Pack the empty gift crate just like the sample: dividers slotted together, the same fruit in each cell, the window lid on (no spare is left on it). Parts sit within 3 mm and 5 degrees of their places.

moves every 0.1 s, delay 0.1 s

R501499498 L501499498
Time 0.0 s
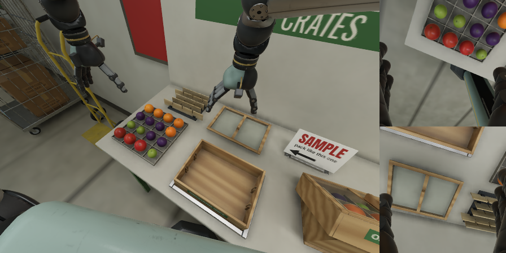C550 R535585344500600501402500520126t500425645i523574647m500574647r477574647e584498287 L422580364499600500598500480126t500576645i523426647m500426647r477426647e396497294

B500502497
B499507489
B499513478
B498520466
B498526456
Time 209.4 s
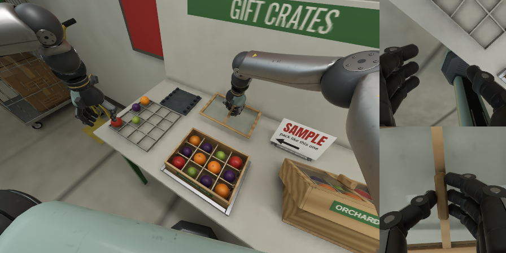C550 R557631393511596526583506444008t500486645i523511647m500512647r477512647e577539309 L417604346499600500600501504060t500539645i523462647m500462647r477462647e373522289

R492457480
R483470466
R479484456e514479489
R477494451499500499500e511485491
R475499450e507490494
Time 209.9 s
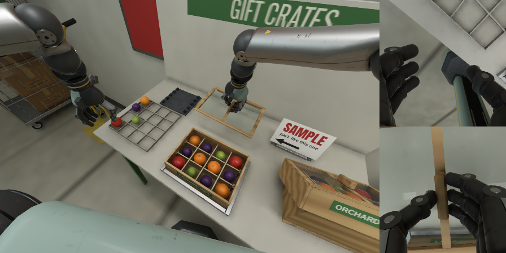C550 R549615378511596527583506444008t500486644i523511647m500512647r477512647e583524303 L417604346499600500600501504060t500539645i523462647m500462647r477462647e373522289

R474499450499499500500e504491495
R475499450
R475498451e495488496
R475499451499500499500e486484497
R475499450e485487498
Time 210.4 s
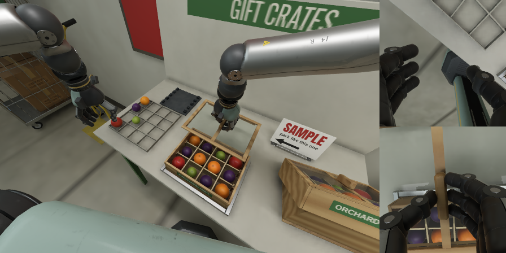C550 R534615351511596526584505445008t500486644i523511647m500512647r477512647e586518300 L417605346499600500600501504060t500539645i523462647m500462647r477462647e373522289

R475499450e485490499
R476499452499499500500e479483497
R478500456e476484497
R482503462e479493500 L501499498
R489511476
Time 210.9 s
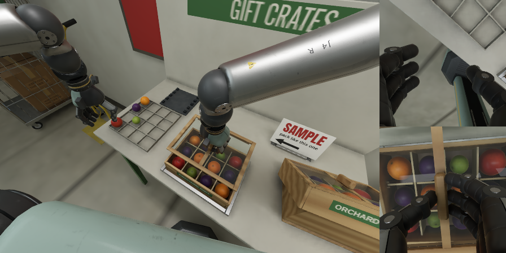C550 R521615326512596526584504446008t500486644i523511647m500512647r477512647e576509298 L417605346499600500600501504060t500539645i523462647m500462647r477462647e374522289

R496517490
R500519497
R501516499
R501509498
R500501498
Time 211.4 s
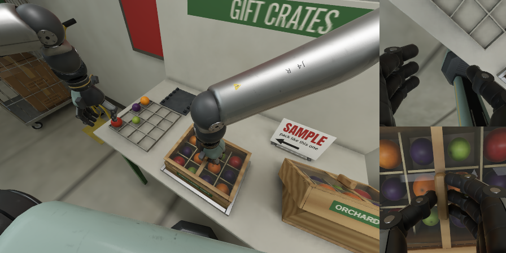C550 R519624322512596525584503446008t500486644i523511647m500512647r477512647e571514301 L417605346499600500600501504060t500539645i523462647m500462647r477462647e374522289

hold
hold
R500500498499501498500
R499502498498501496500
R499503498498501497500
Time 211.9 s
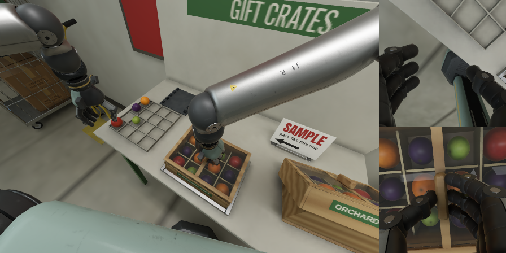C550 R519625322514596524584501445008t500486644i523511647m500512647r477512647e569514302 L417604346499600500600501504060t500539645i523462647m500462647r477462647e373522289

R499504498
R501504498
R502504499
R501503499
R500502499
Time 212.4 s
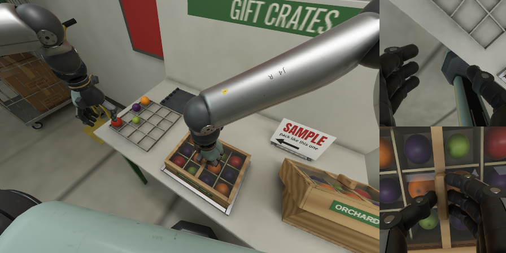C550 R519628322516596522583499445008t500486644i523512647m500512647r477512647e567516303 L417604346499600500600501504060t500539645i523462647m500462647r477462647e374522289

R500501499
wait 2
Rt500516493i500490496m500490496r500490497
Rt500506498i500496499m500496499r500497499
R500499499t500499500i500501500m500501500r500501500
hold
Rt500499500i500501500m500501500
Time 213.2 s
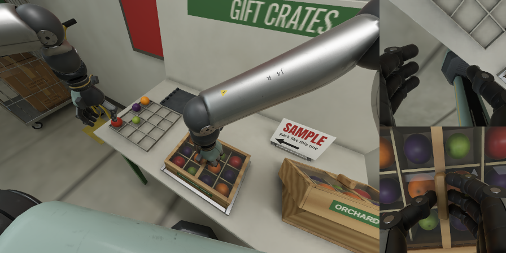C550 R518628322516596522583499445010t500485645i523513647m500513647r477513647e566517304 L417605346499600500600501504060t500539645i523462647m500462647r477462647e374522290

R501497499r500500499
R501488498t500497500i500503500m500503500r500503500
R502476498t500493499i500508499m500508499r500508499
R506463498t500489500i500511499m500510499r500511500
R513457497499500500500t500488500i500512499m500511499r500511500
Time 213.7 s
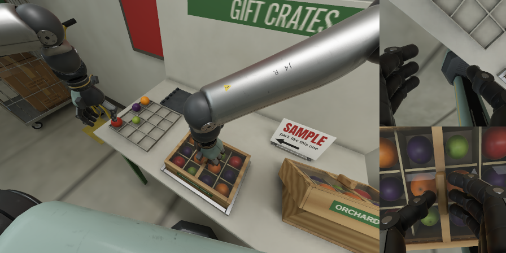C550 R519623321516596523583499445017t500481645i523516647m500516647r477516647e568513302 L417605346499600500600501504060t500539645i523462647m500462647r477462647e374522289

R529465494497500502500t500487500i500511500m500511500r500511500e539479479
R545475491495500504500t500488500i500511500m500512500r500511500e556487475
R553481490494500504500t500488500i500511500m500512500r500512500e562495471
R553482489494500504500t500487500i500512500m500512500r500512500e558500468
R552481489494501504500t500487500i500512500m500512500r500512500e555501464
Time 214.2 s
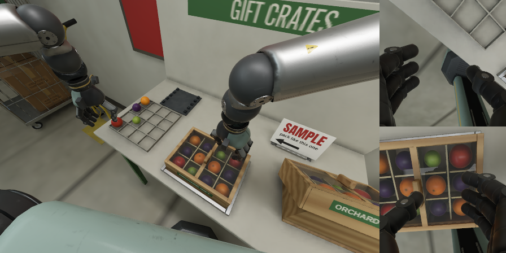C550 R536606318511598517584500445051t500465645i523533647m500533646r477533647e592504289 L417605346499600500600501504060t500539645i523462647m500462647r477462647e374522290

R551482489495501503500t500488500i500512500m500511500r500511500e547497459
R551482490495500503500t500492500i500508500m500508500e540495455
R550481490494500504500t500496500e536501456
R550482490494500504500e532507460
R547484491495500503500e525508466
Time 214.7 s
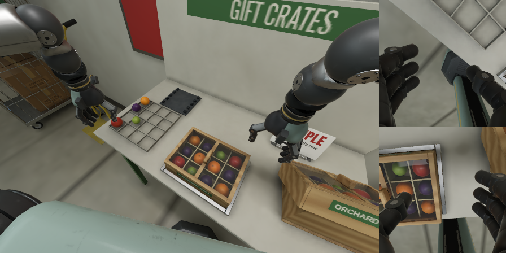C550 R564596313504600507583501445079t500451645i523547647m500547647r477547647e618504265 L417605347499600500600501504060t500539645i523462647m500462647r477462647e373523290

R537487493496501502500e515502474
R524491495497501501500e505495483
R511495497e500494492
R503498499
R500499499
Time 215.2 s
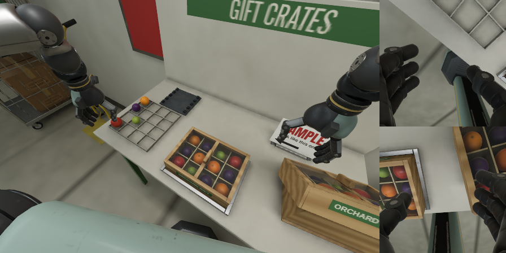C550 R580590310499600500583501444079t500451645i523548647m500548647r477547647e626505252 L417604347499600500600501504060t500539645i523462647m500462647r477462647e373522290

hold
hold
hold
hold
hold
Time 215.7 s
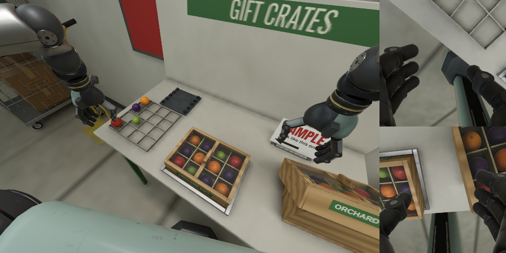C550 R581590310500600500583500444079t500451645i523548647m500548647r477547647e626504252 L417604347499600500600501504060t500539645i523462647m500462647r477462647e373522290

hold
hold
hold
hold
hold
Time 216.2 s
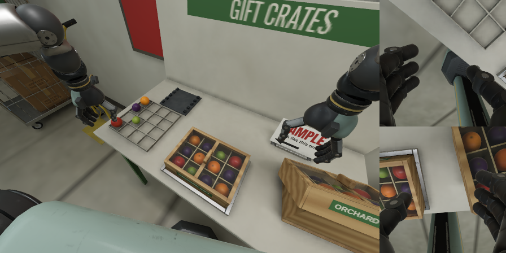C550 R581590310500600500583500444079t500451645i523548647m500548647r477547647e626504252 L417604347499600500600501504060t500539645i523462647m500462647r477462647e373522290

done
